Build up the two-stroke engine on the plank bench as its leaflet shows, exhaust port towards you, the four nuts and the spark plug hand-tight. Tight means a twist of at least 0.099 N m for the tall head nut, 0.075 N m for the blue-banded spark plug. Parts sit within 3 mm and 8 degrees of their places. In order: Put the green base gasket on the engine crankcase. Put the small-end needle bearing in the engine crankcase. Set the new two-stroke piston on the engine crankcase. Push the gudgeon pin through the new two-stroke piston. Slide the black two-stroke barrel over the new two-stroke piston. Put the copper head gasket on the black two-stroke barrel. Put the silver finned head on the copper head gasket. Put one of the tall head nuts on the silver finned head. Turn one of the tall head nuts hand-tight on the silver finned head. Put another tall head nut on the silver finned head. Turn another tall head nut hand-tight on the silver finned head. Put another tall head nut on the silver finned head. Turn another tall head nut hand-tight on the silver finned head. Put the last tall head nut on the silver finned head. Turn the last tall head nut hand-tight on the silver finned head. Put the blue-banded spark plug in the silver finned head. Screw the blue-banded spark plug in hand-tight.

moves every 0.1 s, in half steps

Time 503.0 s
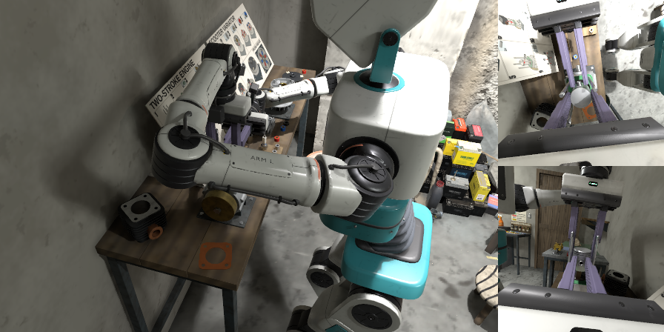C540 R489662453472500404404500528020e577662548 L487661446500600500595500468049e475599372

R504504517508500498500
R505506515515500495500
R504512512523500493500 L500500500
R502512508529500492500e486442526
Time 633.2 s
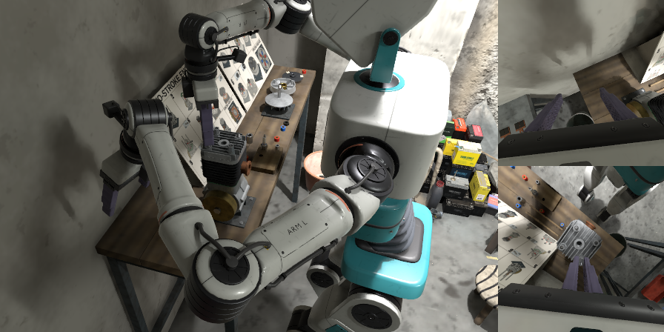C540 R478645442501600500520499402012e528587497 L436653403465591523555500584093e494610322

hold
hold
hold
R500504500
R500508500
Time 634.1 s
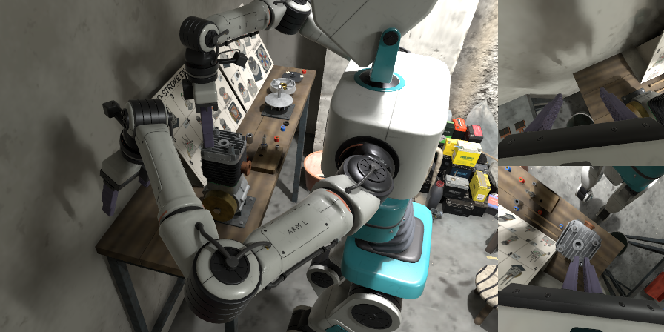C540 R479646442500600500507500400012e528587497 L436653403465591523555500584093e494610322

R500504500500606500500
R499504502500606500500
R499504502500606500500e510480492
R499504502500608500500
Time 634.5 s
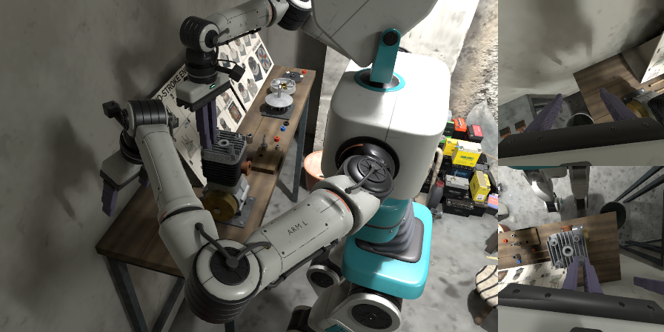C540 R478646441500600499434500425012e530583496 L436653403465591523555500584093e494610322

R499504502500608500500
R501504503501606498500
R501504503501606498500
R501504503500608500500e512476489
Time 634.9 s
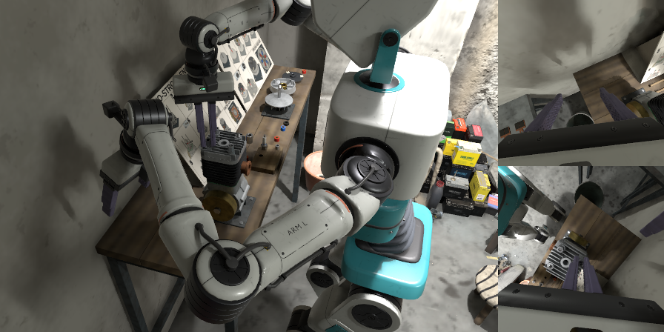C540 R478646441500600499400500496012e532580494 L436653403465591523555500584093e494610322

R501504503500608500500
R501504503501606498500
R501504503501606498500
R503504502501608498500
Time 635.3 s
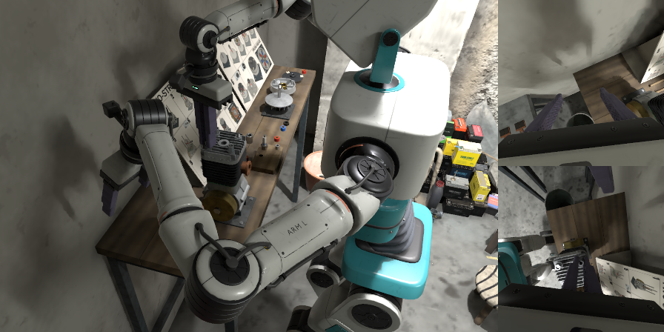C540 R478646441500600499428500570012e534575492 L436653403465591523555500584093e494610322

R503504502501608498500e514476481
R503504502501606498500
R503504502501606498500e507490488
R503504502501606498500e501502498
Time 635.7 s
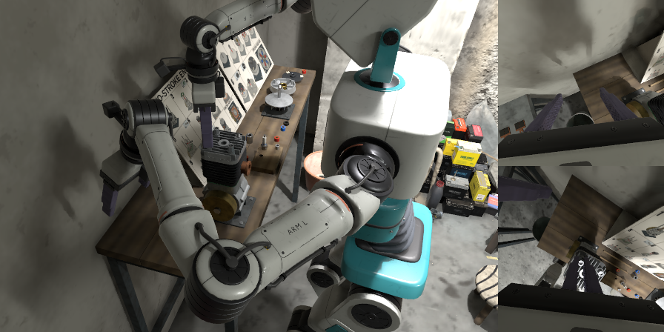C540 R478646442499600499501501600012e537571488 L436653403465591523555500584093e494610322

R504504500499606497500
R503504499499608497500e497502501
R503504499501608498500e497502501
R503504499499606497500e500502500
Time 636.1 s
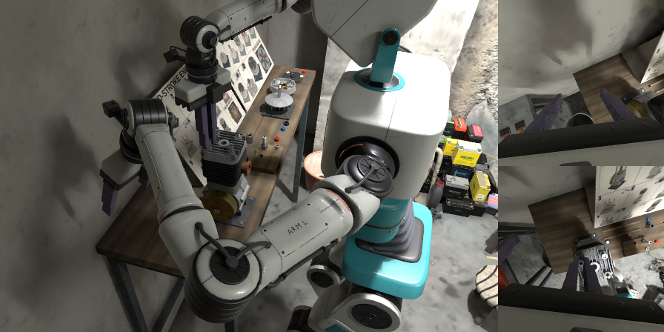C540 R478646442499600500573501568012e537571488 L436653403465591523555500584093e494610322

R503504499499606497500e500502500
R503504499501606498500e499502502
R503504499501606498500e497502501
R501504498498600499500e500502500
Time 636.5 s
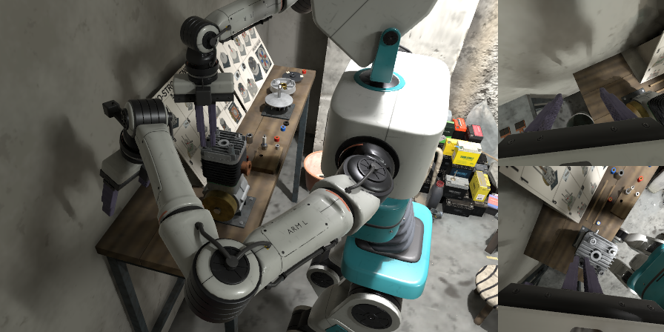C540 R478646442500600500600500495012e537571488 L436653403465591523555500584093e494610322

R501504498498562499500
R501504498501522498500
hold
hold
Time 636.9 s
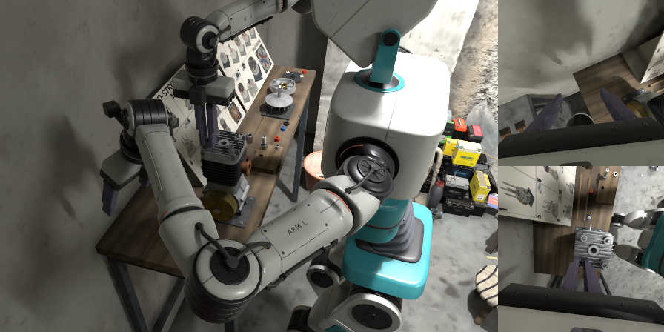C540 R478646442500600500595500468012e537571488 L436653403465591523555500584093e494610323

R500500500500500500500
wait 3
R500500500500500500510
R500500500500500500509
hold
hold
R500500500500498500500
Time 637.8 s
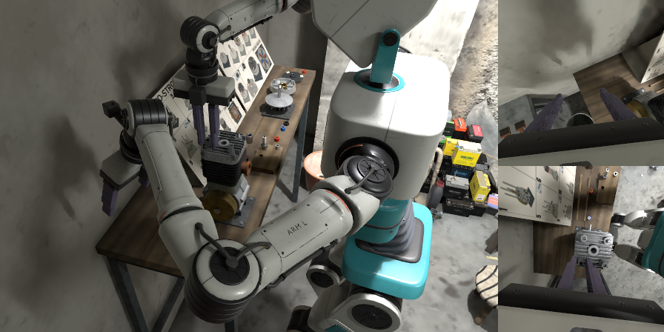C540 R478646442500600500595500468022e537571488 L436653403465591523555500584093e494610323

R500502500500464500500
R501504498500422500500
R501502498500400500500
R500500500500396500500
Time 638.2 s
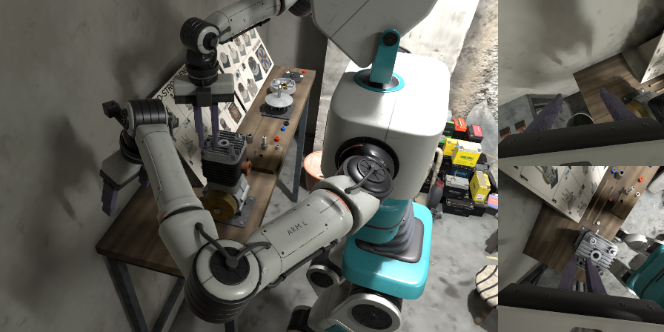C540 R479647442500600500599500516021e535574490 L436653403465591523555500584093e494610322

R500500500500394500500
R498500499500394500500
R498500499500396500500
R500500500500396500500
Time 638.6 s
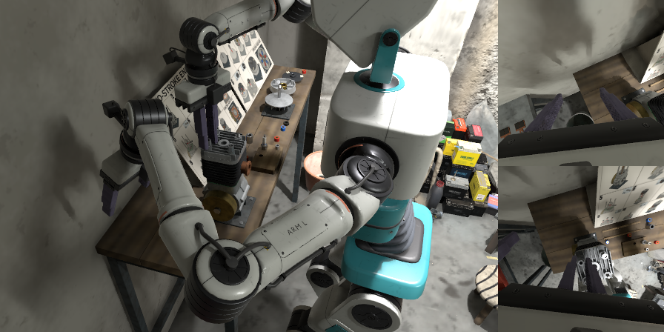C540 R478647442500600500557500582021e532579494 L436653403465591523555500584093e494610322

R500500500499394502500
R500500500500394500500
R500500500500396500500e493514507
R501500498500396500500
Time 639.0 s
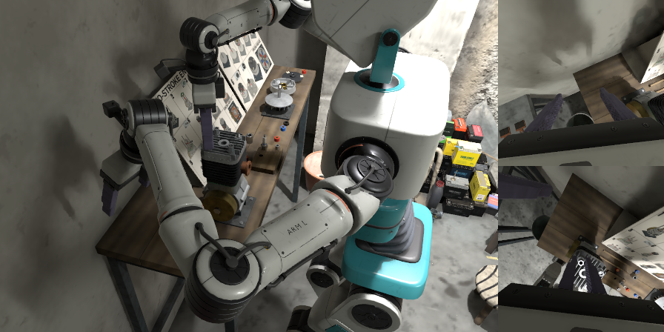C540 R478646442500600500480500598021e530582496 L436653403465591523555500584093e494610322

R500500500500394500500
R500502500500394500500
R500502500500396500500
R500500500500396500500
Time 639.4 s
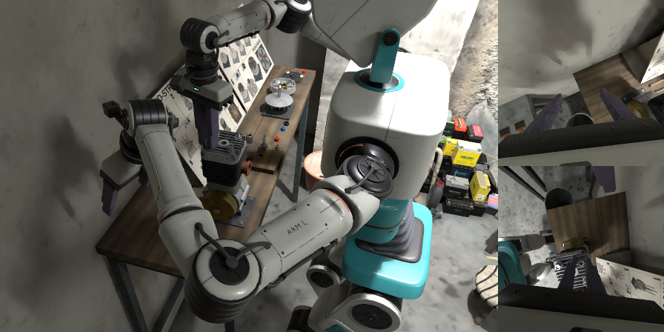C540 R478647442500600500415500553021e528587497 L436653403465591523555500584093e494610322

R500500500500394500500
R500500500500394500500
R500500500500394500500
R500500500500396500500
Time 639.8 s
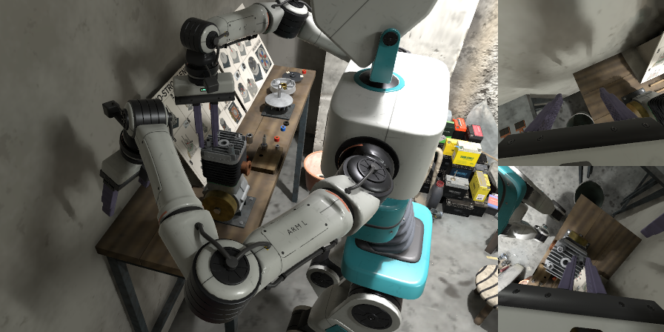C540 R478647441500600500403500475021e527590498 L436653403465591523555500584093e494610322

R500500500500396500500e497508501
R500500500500394500500
R500500500500394500500
R500500500500394500500
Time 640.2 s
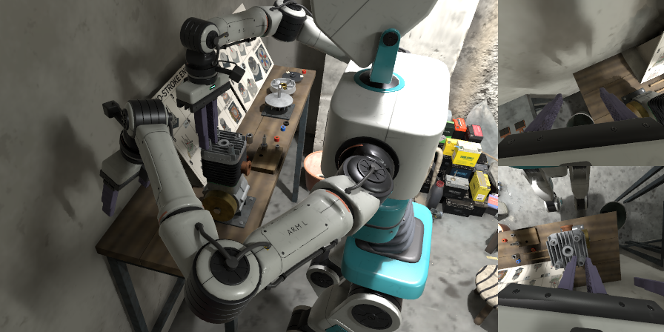C540 R478647442500600499450500413021e526593498 L436653403465591523555500584093e494610322

R500500500500396500500
R500500500500398500500
R500500500502430501500
hold
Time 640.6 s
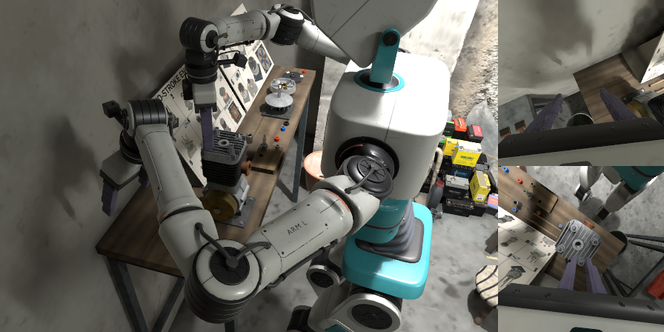C540 R478647442500600500517500402021e525595498 L436653403465591523555500584093e494610322

R500500500500496500500
R500500500500500500479
hold
hold
